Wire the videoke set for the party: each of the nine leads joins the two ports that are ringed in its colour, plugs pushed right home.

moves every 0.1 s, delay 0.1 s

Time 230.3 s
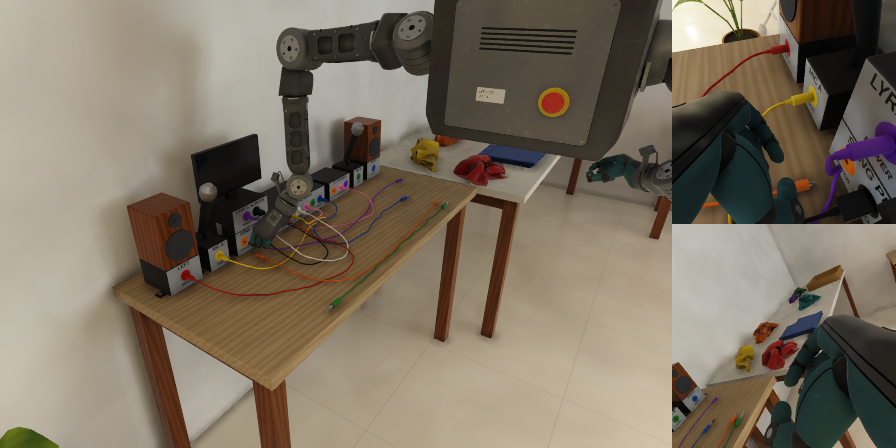C527 R659603522432544558558484580008t518530606i518564608m507543575r490540566e679577384 L444664541472587541555479581009t518470607i518436608m506456574r490460566e478531555

L510494494
hold
hold
hold
hold
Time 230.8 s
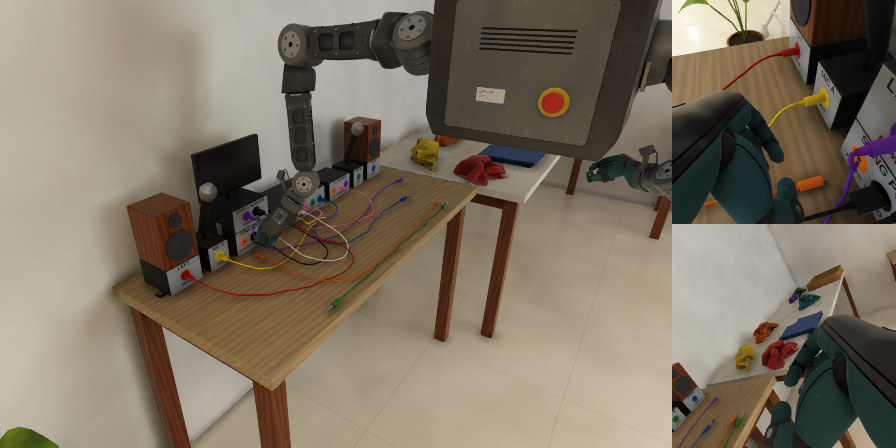C527 R659603522432544558558484580008t518530606i518564608m507543575r490540566e679577384 L447662539472587541555479581009t518470607i518436608m506456574r490460566e478530556

hold
L501501499
hold
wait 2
L500508500497501503500
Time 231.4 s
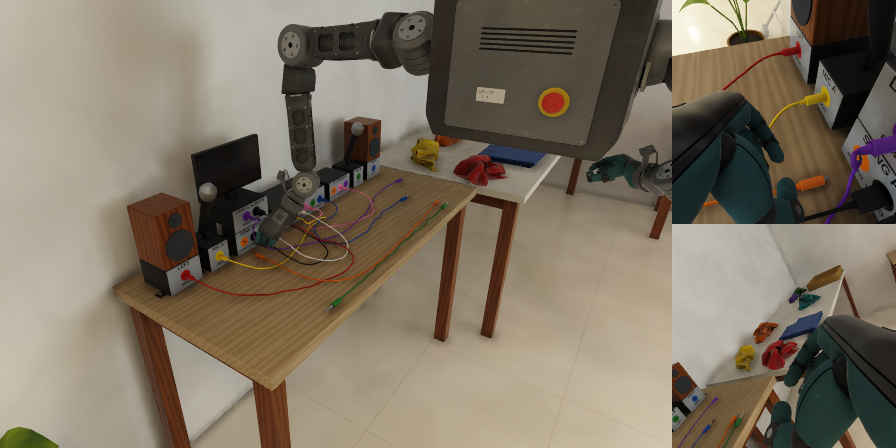C527 R659603522432544558558484580008t518530606i518564608m507543575r490540566e679577384 L447662539472587541555479581009t518470607i518436608m506456574r490460566e478530555

L500517500494501505500
L501523500492502506500
L501525500492502507500
L501523499492502507500
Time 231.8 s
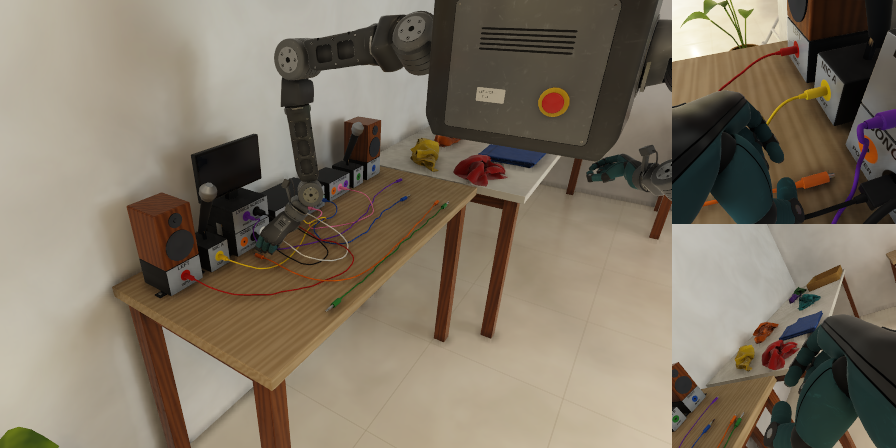C527 R659603522432544558558484580008t518530606i518564608m507543575r490540566e679577384 L447671539466588533559493581009t518470607i518436608m506456574r490460566e475540549

L501518499494502505500
L500510500497501503500
L500503501499500501500
hold
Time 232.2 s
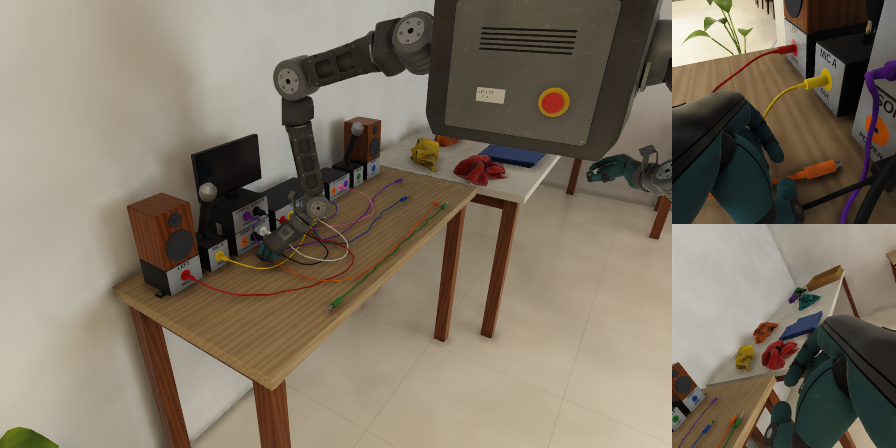C527 R659603522432544558558484580008t518530606i518564608m507543575r490540566e679577384 L447676539462588528560500580009t518470607i518436608m506456574r490460566e475547545

hold
L494506503t500496500i501505500
L488513506500501500500
L490514505i501505500
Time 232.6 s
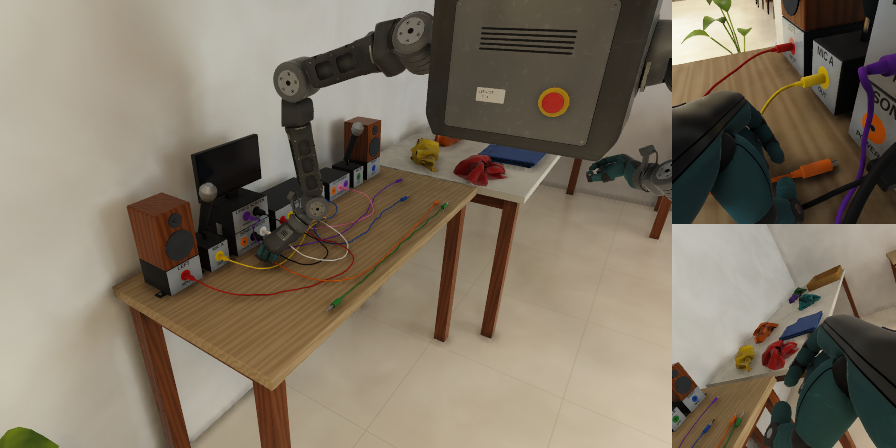C527 R659603522432544558558484580008t518530606i518564608m507543575r490540566e679577384 L445679540462588528560500580005t517468607i518440608m506456574r490460566e475550544

L495511502t500497500i500505500
L499507501i500505500
L500503500i500505500
L501502500500500499500t500497500i501505500
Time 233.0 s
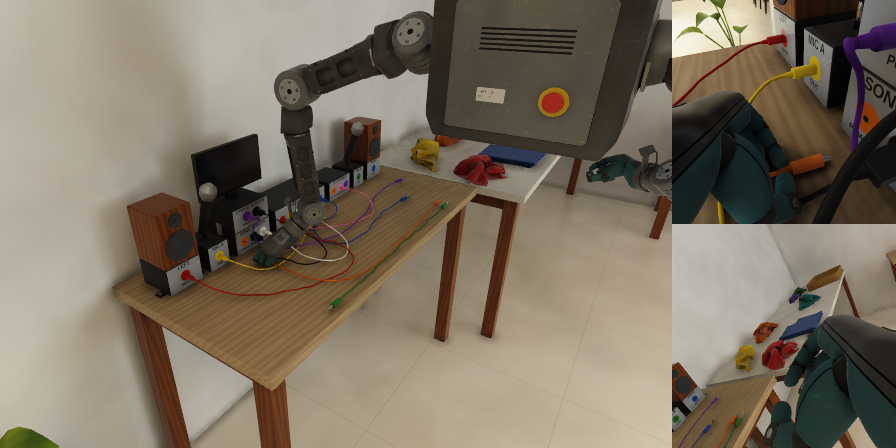C527 R659603522432544558558484580008t518530606i518564608m507543575r490540566e679577384 L443682541462588529561500579000t518465606i519445608m506456574r490460566e476553542

Li501505500
Lt499501500i500501500
Lt499498498i500503498m500500499r500499499
Lt500495497i501505497m500500497r500500497
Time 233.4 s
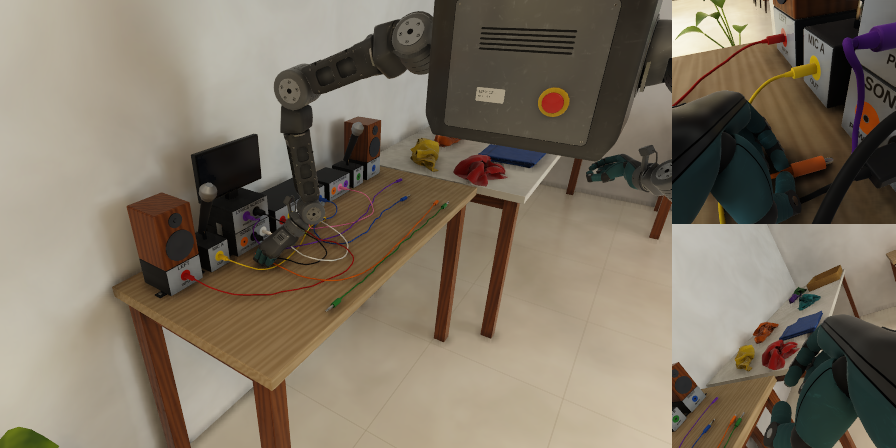C527 R659603522432544558558484580008t518530606i518564608m507543575r490540566e679577384 L443682541463588529561500579000t518465606i519447608m506456574r490460566e476552542

hold
L501501499m500500497r500500497
L501497500m500500497r500500497
L501493500m500500497
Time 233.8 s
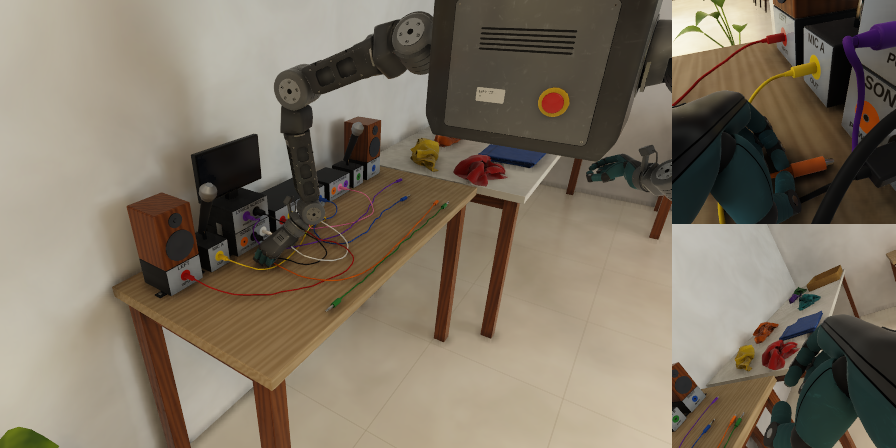C527 R659603522432544558558484580008t518530606i518564608m507543575r490540566e679577384 L444681541463588529561500579000t518465606i520448608m506456570r490460562e476552542

L500488500t500495498i500504498m500500497r500500497
L499485500t500497499i500503499m500500497r500499497
L499484500i500502499r500499498
L500485500m500500499r500499500
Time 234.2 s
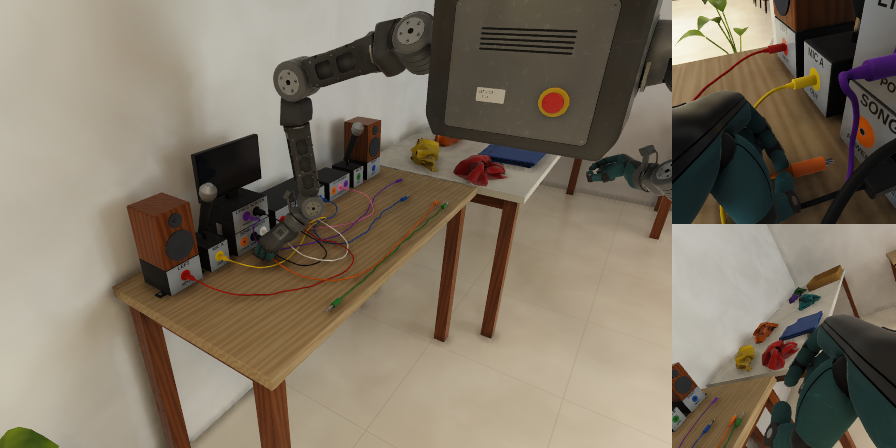C527 R659603522432544558558484580008t518530606i518564608m507543575r490540566e679577384 L443676541463588529561500579000t518465606i519448608m506456566r490459559e475546546

L501490500i500503498m500500501
hold
hold
hold
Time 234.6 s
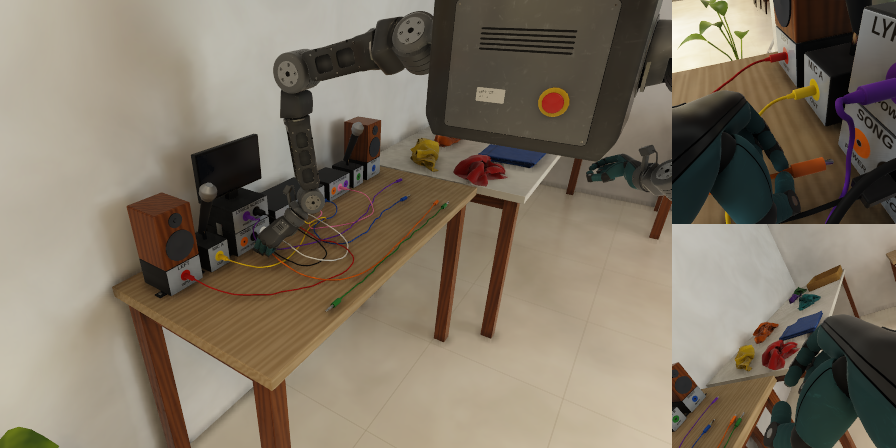C527 R659603522432544558558484580008t518530606i518564608m507543575r490540566e679577384 L444673541463588529561500579000t518465606i519448608m506456567r490459559e475544547

L495500503504496498500
L491499506507492495500
L488499507507492495500
L490500507505494496500
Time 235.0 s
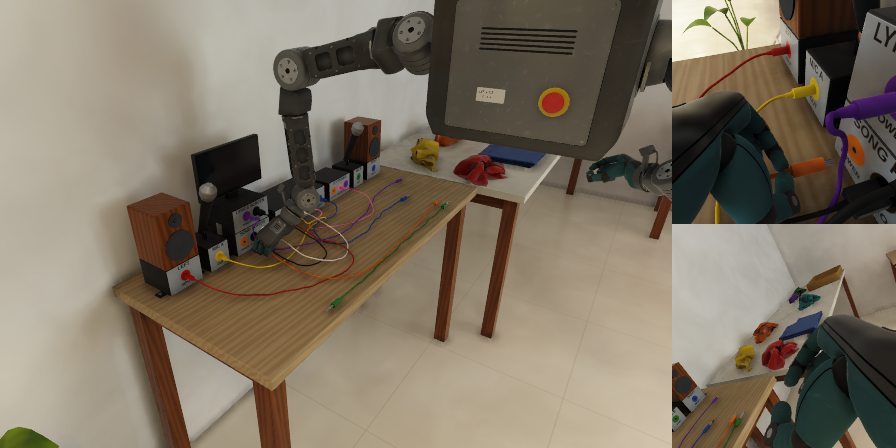C527 R659603522432544558558484580008t518530606i518564608m507543575r490540566e679577384 L441673543465588532554491584000t518465606i519448608m506456567r490459559e475541548

L494500503
hold
L500500500
hold
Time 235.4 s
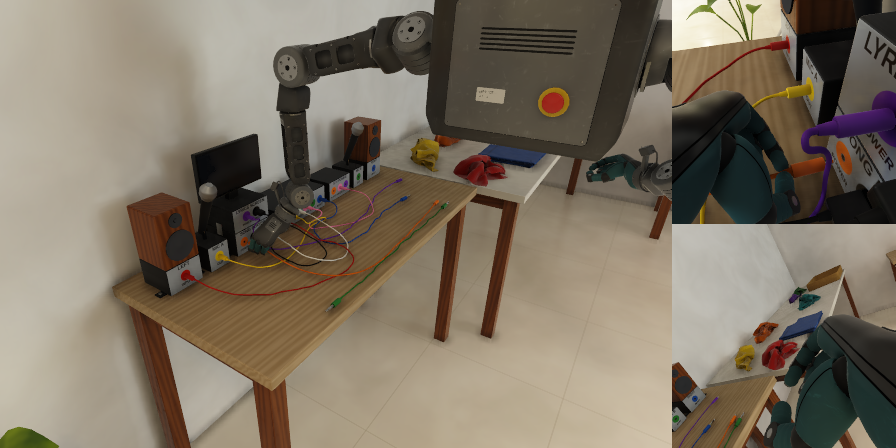C527 R659603522432544558558484580008t518530606i518564608m507543575r490540566e679577384 L439673544465588533551488585000t518465606i519448608m506456567r490459559e475541549

L500500501
L496500502
L491500504500501499500
L491500505
L492500505
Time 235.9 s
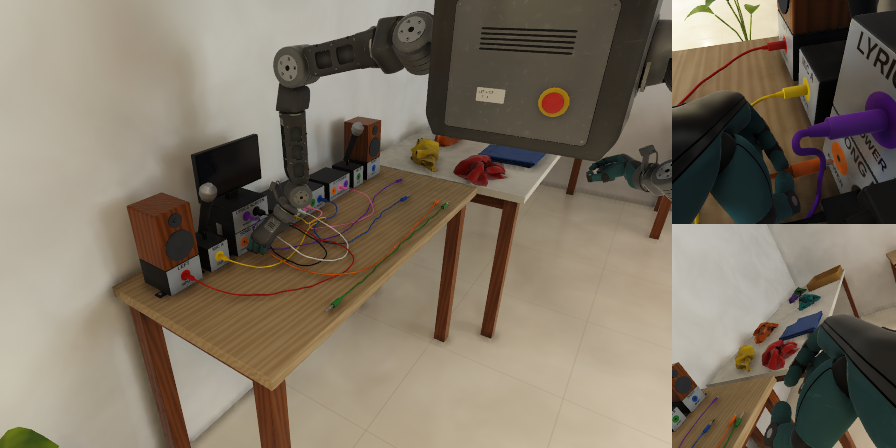C527 R659603522432544558558484580008t518530606i518564608m507543575r490540566e679577384 L437673545466588533552488585000t518465606i519448608m506456567r490459559e475541549

L496500503
Lt501496498i501504498m500500499
Lt501495498r500499499
Lt501494498i501505498m500499498r500499498
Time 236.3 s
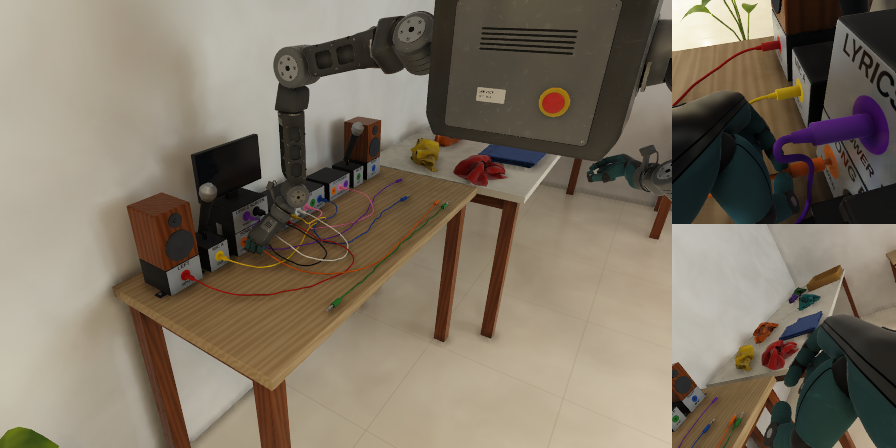C527 R659603522432544558558484580008t518530606i518564608m507543575r490540566e679577384 L436673545466588533552488585000t517464606i519448608m506456567r490459559e475541549

Lt501493497i501506496m500499498
L496498504t501491496i501508495m500499498r500499498
L493498507m500500498
L489496510m500500498
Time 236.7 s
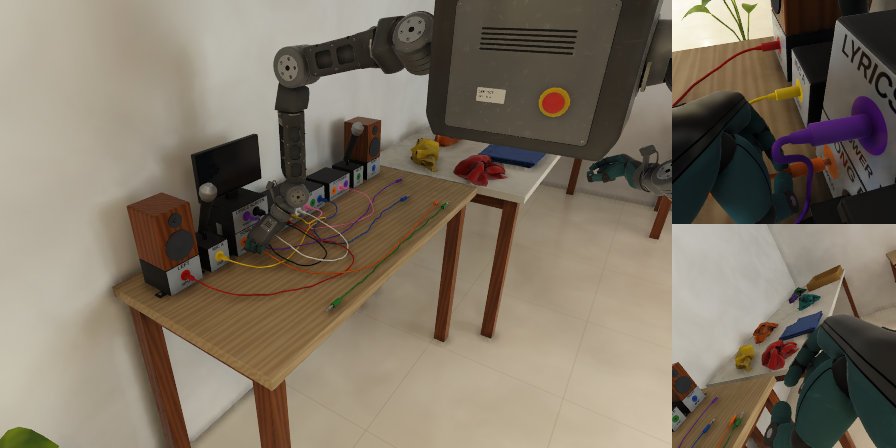C527 R660603521432544558558484580008t518530606i518564608m507543575r490540566e679577384 L435673545467588533552488585000t517464606i519448608m506455564r490457557e475541549

L485494514r500500499
L482491518
L480490520
L481491519
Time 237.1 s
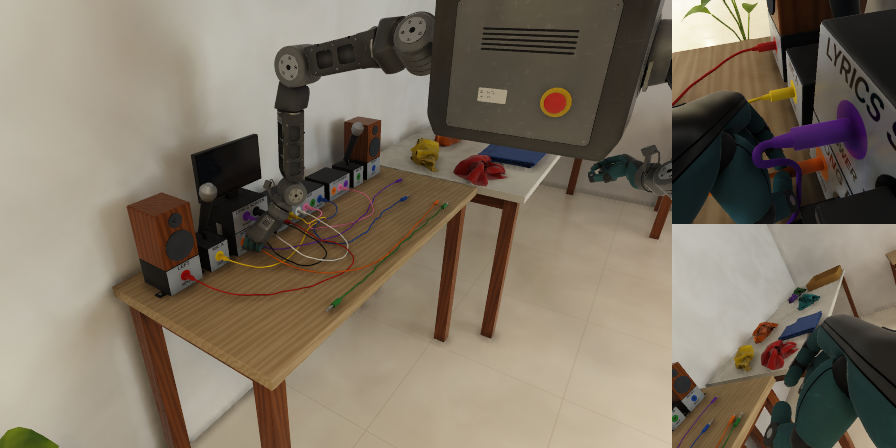C527 R660603521432545558558484580008t518530606i518564608m507543575r490540566e679577384 L434673546468589532551488585000t517463606i519446608m506455563r490457556e476540549

L482491517
L489495509
L496499502
L498500500
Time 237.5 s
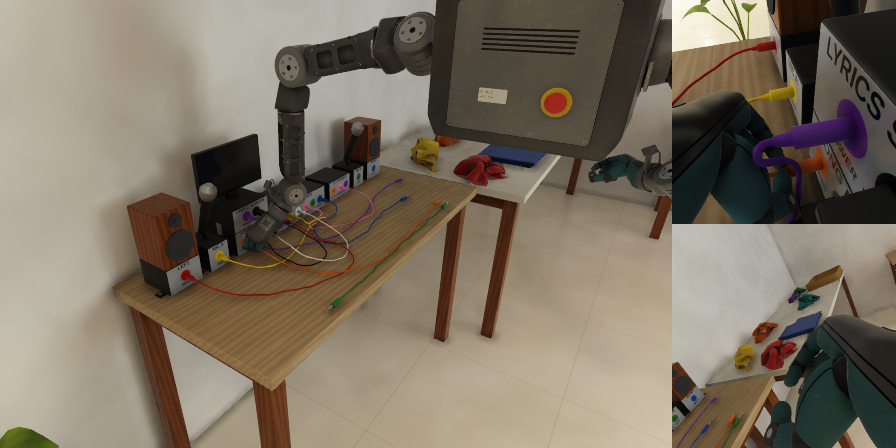C527 R660603521432544558558484580008t518530606i518564608m507543575r490540566e679577384 L434673546467588533551488585000t517463606i519447608m506455563r490457556e476540549

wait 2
L499500501
L500500500t501496497i501504497m500500502r500501502
Lt501502500i500496499m500500505r500501505
L501498499t501506501i499490500m500502508r500504507
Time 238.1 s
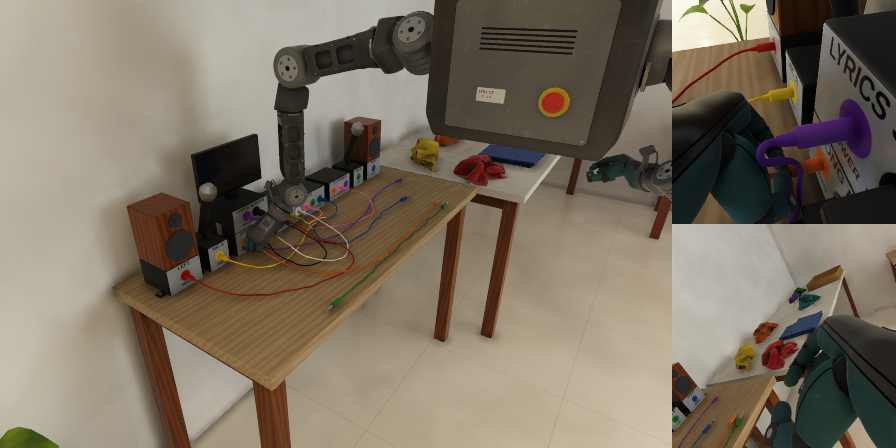C527 R659603522432544558558484580008t518530606i518564608m507543575r490540566e679577384 L434673546466588533552488585000t517464606i519447608m506455564r490458557e475541549

L505488497t500507501i498489500m500501509r500502507
L509476493r500501505
L516464489t500502499m500500502r500499503
L523458484i500500501m500500502
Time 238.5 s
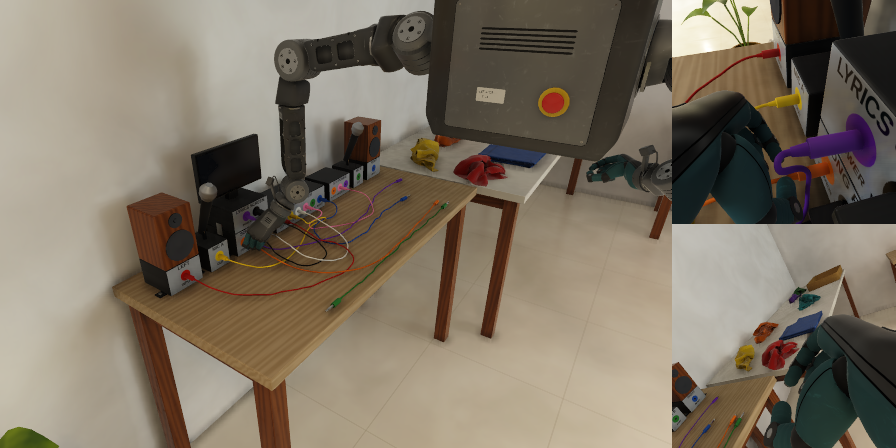C527 R659603522432544558558484580008t518530606i518564608m507543575r490540566e679577384 L437666544466588533552488585009t517470607i518436607m506457573r490460565e478532555

L529467482501496498500i500501500r500500501
L534482482502491497500
L543496480504485494500
L551505478505480492500
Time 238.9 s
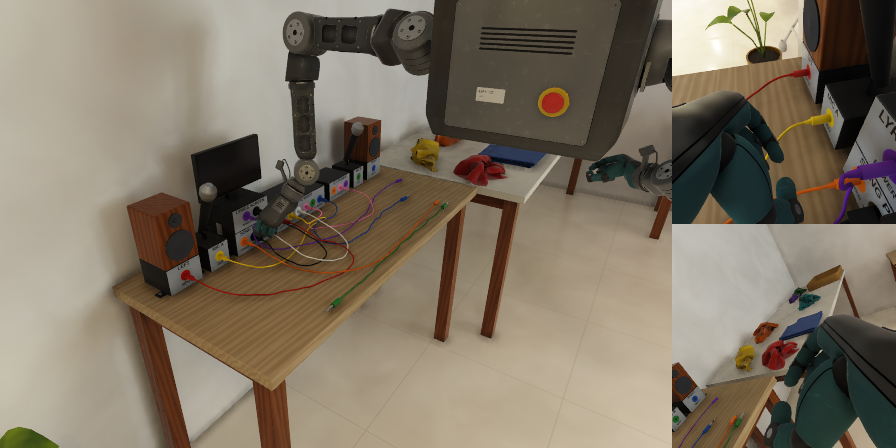C527 R659603522432544558558484580008t518530606i518564608m507543575r490540566e679577384 L450654537466588533544484589008t518470606i518436608m506457574r490460566e482522561

L556509476506477492500
L559509476506476492500
L561507478505476491500
L561505480504475491500
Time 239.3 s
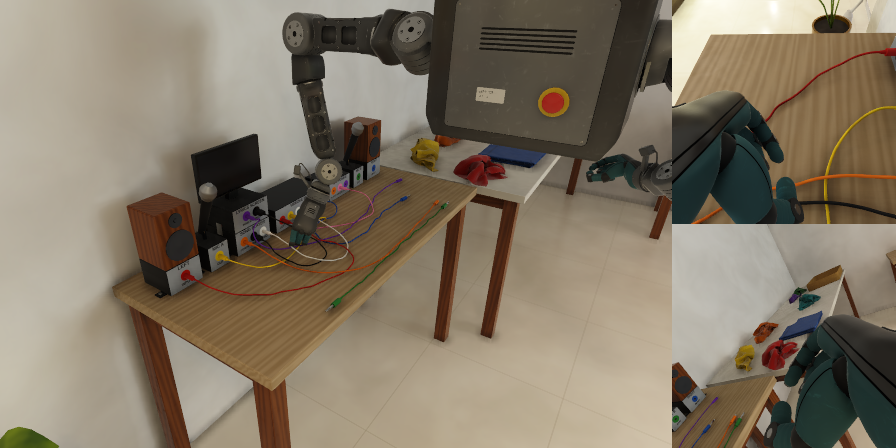C527 R659603522432544558558484580008t518530606i518564608m507543575r490540566e679577384 L475657527466589529510473596008t518470606i518436608m506457574r490460566e481524559

L562503483502475492500
L562502484500475493500
L562501486500475493500
L562499487500475493500
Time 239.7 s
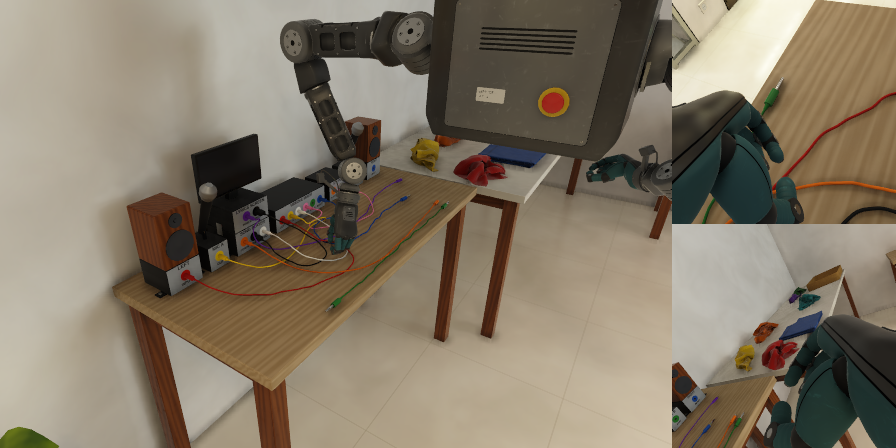C527 R659603522432544558558484580008t518530606i518564608m507543575r490540566e679577384 L502659520467592519471471591008t518470606i518436608m506457574r490460566e479529557

L563496489499475493500
L563494492498474492500
L562491495497474493500
L562488497495474493500
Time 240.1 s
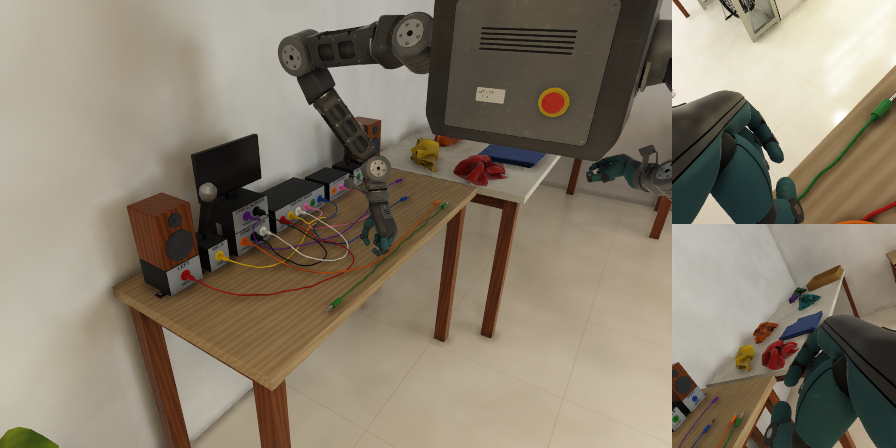C527 R659603522432544558558484580008t518530606i518564608m507543575r490540566e679577384 L529657516471596505436477574008t518470606i518436608m506457574r490460566e478536554

L562486498495474493500
L561484500494474492500
L559481503492474492500
L558478507491474492500e500518491
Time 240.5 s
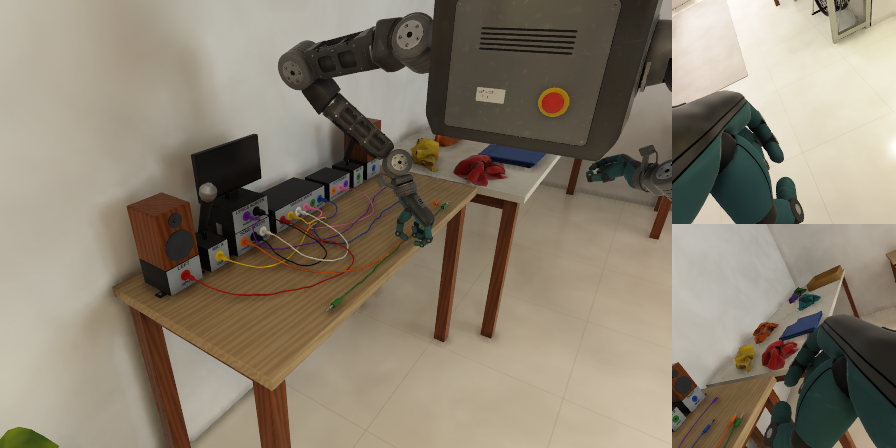C527 R659603522432544558558484580008t518530606i518564608m507543575r490540566e679577384 L556650515483598488411490545008t518470606i518436608m506457574r490460566e478543552

L557476509490474492500
L555474510489474491500
L553472514488474491500
L550470517487474491500
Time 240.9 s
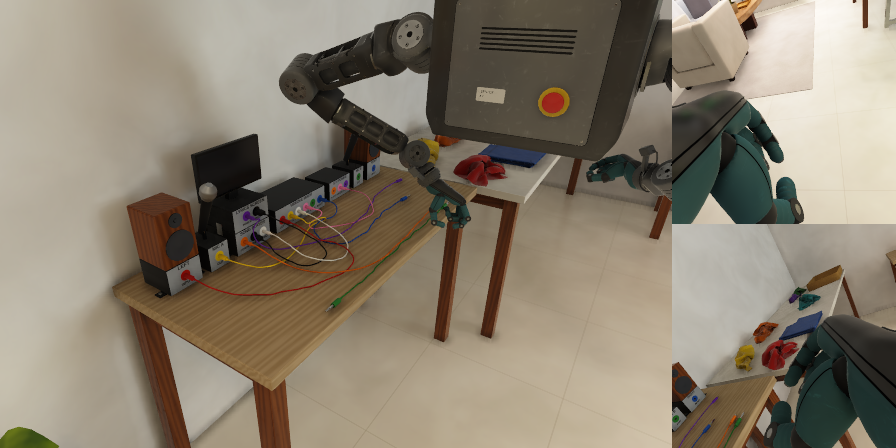C527 R659603522432544558558484580008t518530606i518564608m507543575r490540566e679577384 L581639520503595470401506509008t518470606i518436608m506457574r490460566e478552547

L546469519486474490500
L542468521485475489500
L538468523484476489500
L534469525484477489500
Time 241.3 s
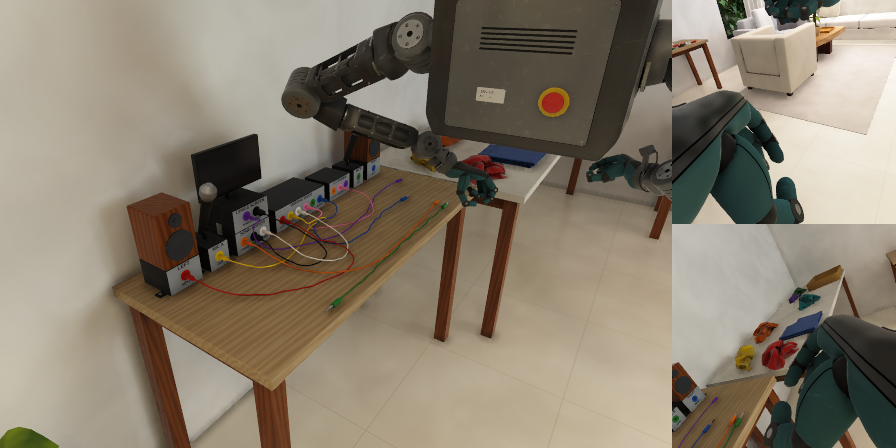C527 R659603522432544558558484580008t518530606i518564608m507543575r490540566e679577384 L601625528530585456406518470008t518470606i518436608m506457574r490460566e479560542

L529471526483478488500
L524472528482479487500
L519474530482479487500
L516476529482480487500
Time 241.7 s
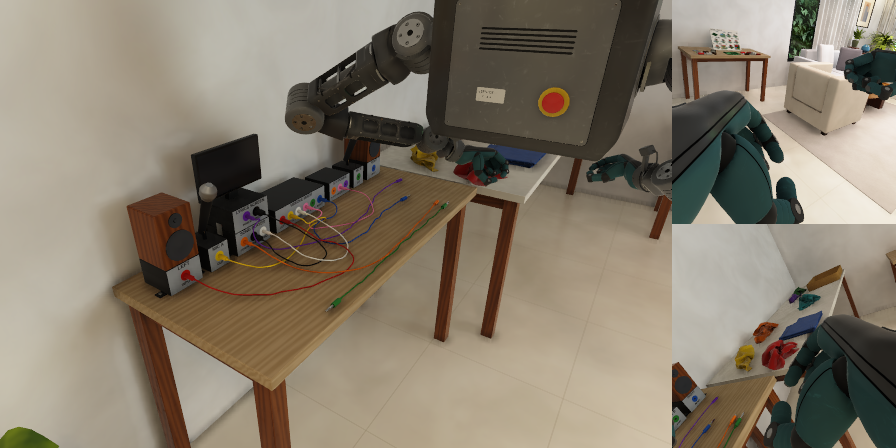C527 R659603522432544558558484580008t518530606i518564608m507543575r490540566e679577384 L614612540559565451425521437008t518470606i518436608m506457574r490460566e480568534

L512481524485483489500
L509486519489487491500
L505493510494493495500
hold
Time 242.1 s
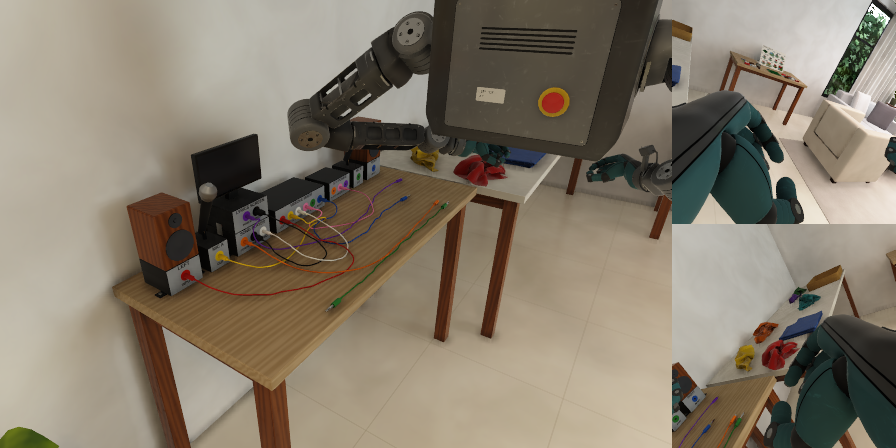C527 R659603522432544558558484580008t518530606i518564608m507543575r490540566e679577384 L619604550578544456444516418008t518470606i518436608m506457574r490460566e483575525

hold
L500500500500500500500
L500499500
R500495500e500495500 L500495500e500496498
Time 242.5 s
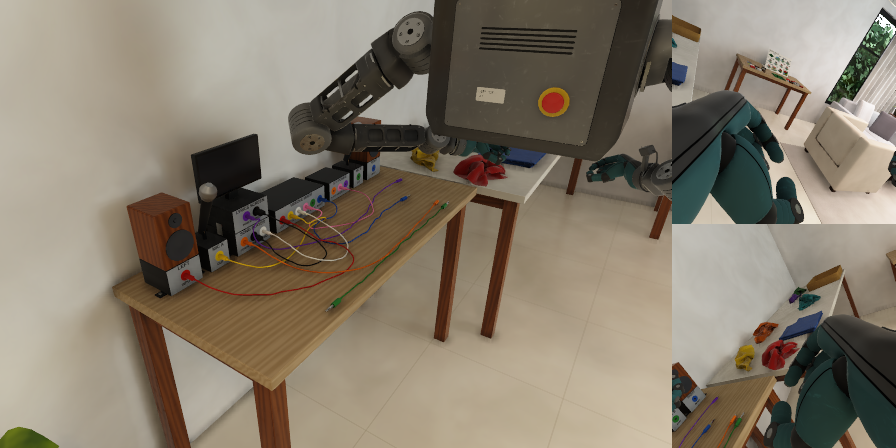C527 R659603522432544558558484580008t518530606i518564608m507543575r490540566e679577384 L619603550578544456445516418008t518470606i518436608m506457574r490460566e483575525

R500487500e500486500 L500487500e500488498
R500479500e500480500 L500479500e500481498
R500475500e498479500 L500475500e500479498
R500475500e497480499 L500475500e500480497
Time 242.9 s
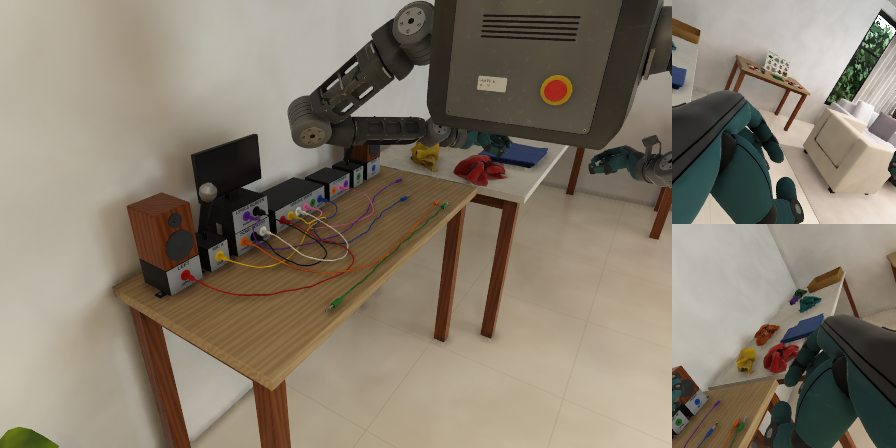C527 R659595522432544558558484580008t518530606i518564608m507543575r490540566e679570384 L619595550578544456445516418008t518470606i518436608m506457574r490460566e483568524

R500478500e499480500 L500478500e500479499
R500484500e503478501 L500484500e500478503
Re504485501 Le500485504
R500499500
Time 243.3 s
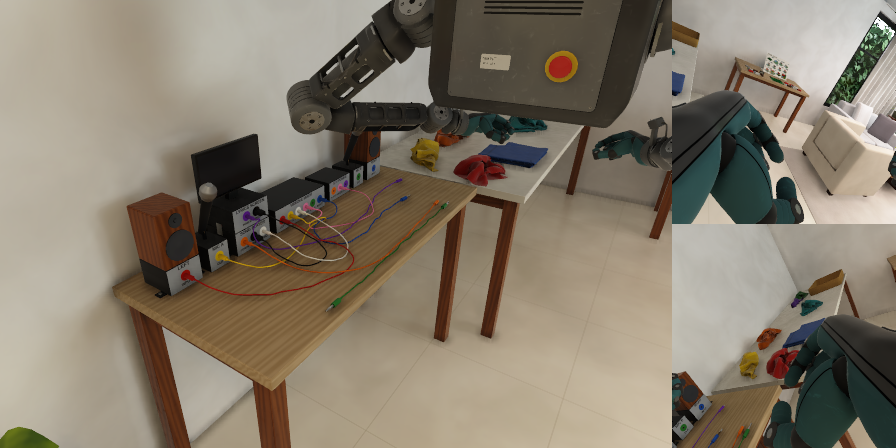C527 R659588522431544558558484580008t518530606i518564608m507543575r490540566e679561384 L619588550578544456445516418008t518470606i518436608m506457574r490460566e483560525

R500500500
hold
hold
hold
B504500499
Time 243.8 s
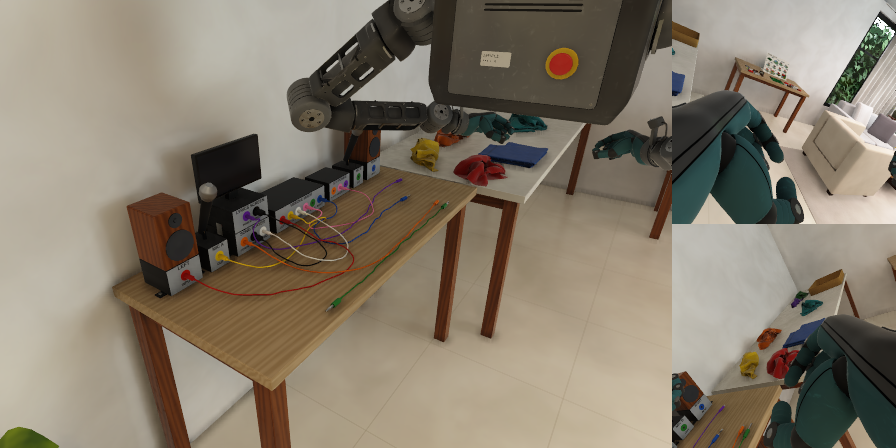C527 R659588522432544558558484580008t518530606i518564608m507543575r490540566e679562384 L619588550578544456445516418008t518470606i518436608m506457574r490460566e483560525

B511500497
B519500495
L501499501 B526500493
B534500492
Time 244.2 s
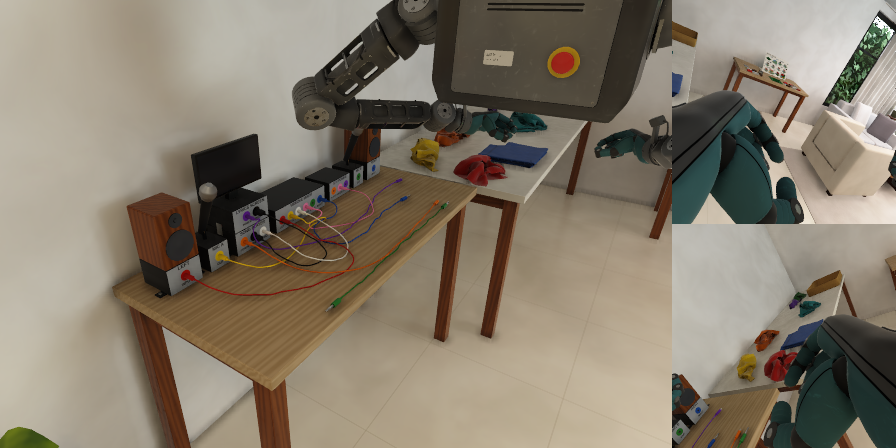C527 R664588526432544559559484579008t518530606i518564608m507543575r490540566e682562389 L624588555578544455444516419008t518470606i518436608m506457574r490460566e488560532

B541501490
B547502488
B553502486
B558502485
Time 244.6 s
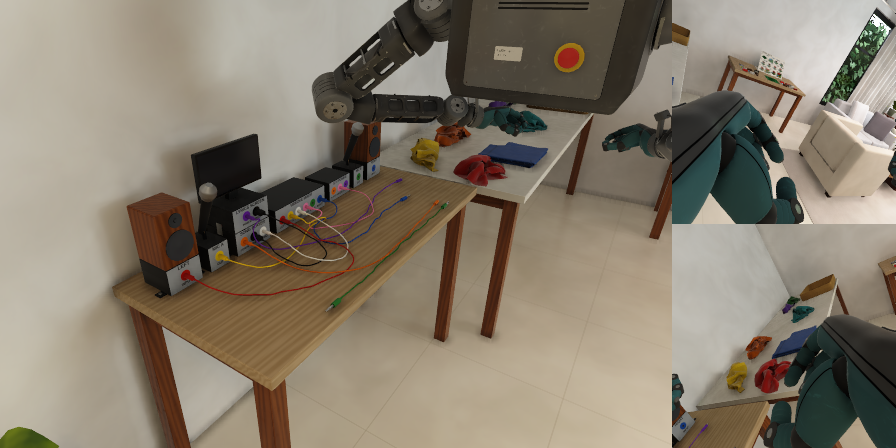C527 R677588540434544561562484577008t518530606i518564608m507543575r490540566e690562402 L638588570576544452441516421008t518470606i518436608m506457574r490460566e501560552

B562503484
B566504484
B569505483
B571507482
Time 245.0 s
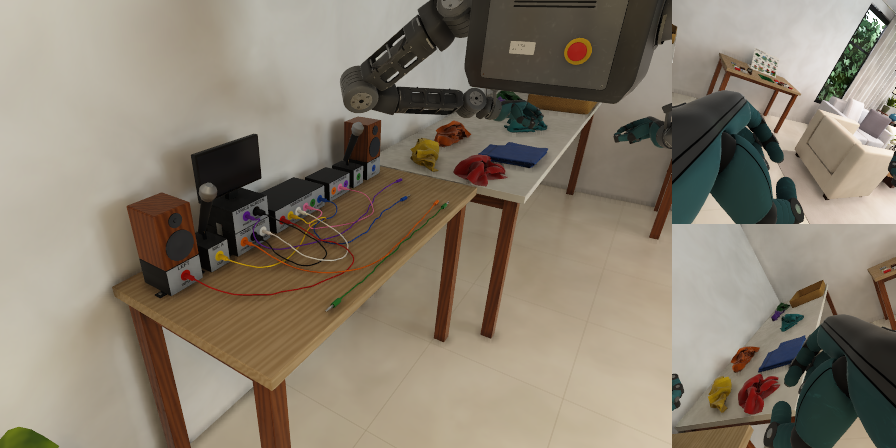C527 R696588560437544564565484574008t518530606i518564608m507543575r490540566e702562421 L658588592574544448437516424008t518470606i518436608m506457574r490460566e520560580

B572508481
B572508481
B571509482
B569510483
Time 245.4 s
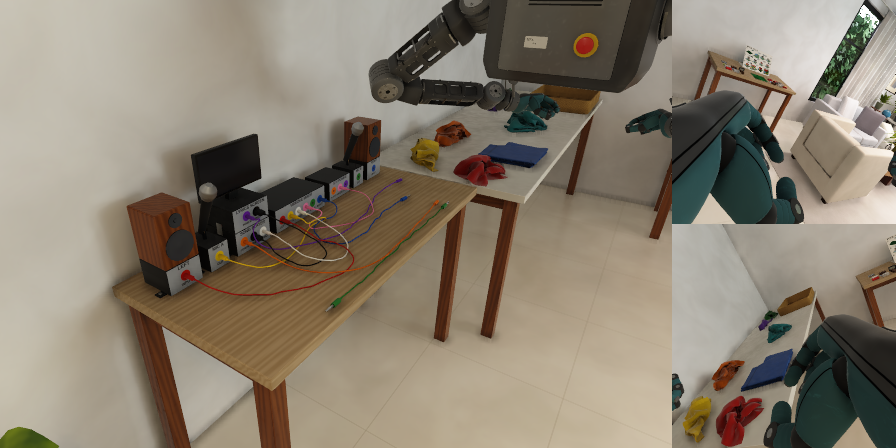C527 R716588581441544568569484570008t518530606i518564608m507543575r490540566e715562442 L681588615571544444433516427008t518470606i518436608m506457574r490460566e542560611

B567511483
B564511483
B561511484
B556511486
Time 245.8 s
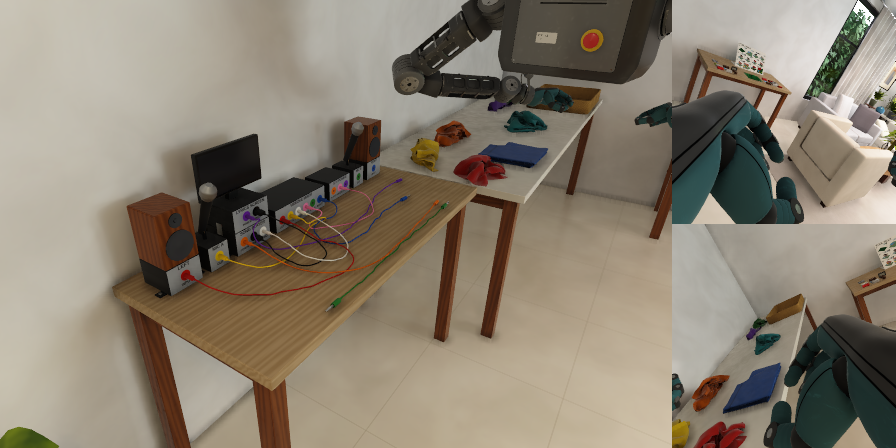C527 R734588601445544571573484567008t518530606i518564608m507543575r490540566e726562462 L700588636568544441430516431008t518470606i518436608m506457574r490460566e562560639

B550511487
B543510488
B537509490
B531507492
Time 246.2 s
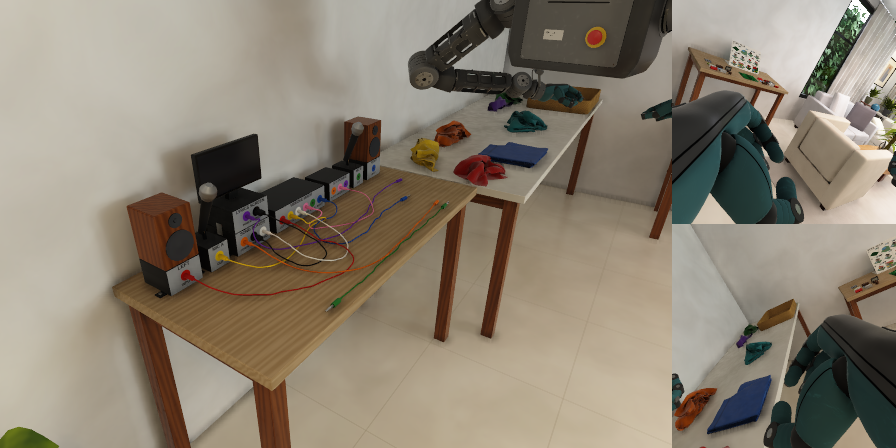C527 R747588614447544572575484564008t518530606i518564608m507543575r490540566e733562476 L714588651566544439427516433008t518470606i518436608m506457574r490460566e576560659

B524505494
B516504496
B508503498
hold
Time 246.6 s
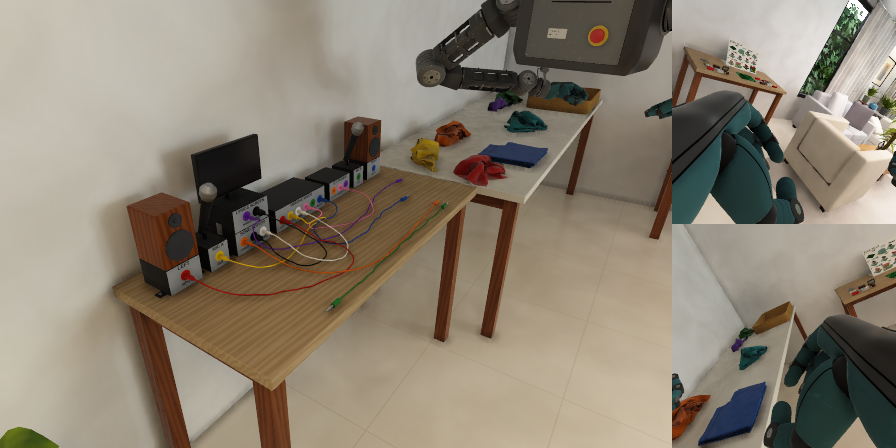C527 R752588620448544573576484563008t518530606i518564608m507543575r490540566e737562482 L720588657565544438426516434008t518470606i518436608m506457574r490460566e581560666

hold
hold
hold
hold
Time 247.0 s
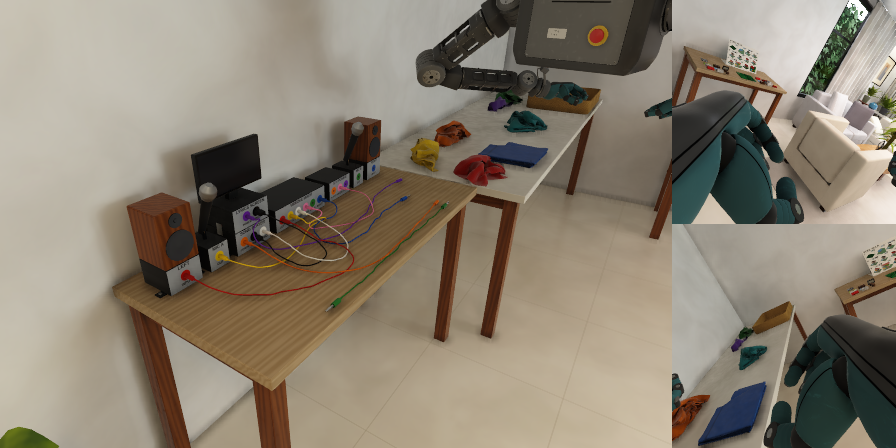C527 R751588619448544573576484563008t518530606i518564608m507543575r490540566e737562481 L720588657565544438426516434008t518470606i518436608m506457574r490460566e581560666

hold
L494509501506503503500
L488520502513507506500
L482530503519511509500
L478536502523513510500
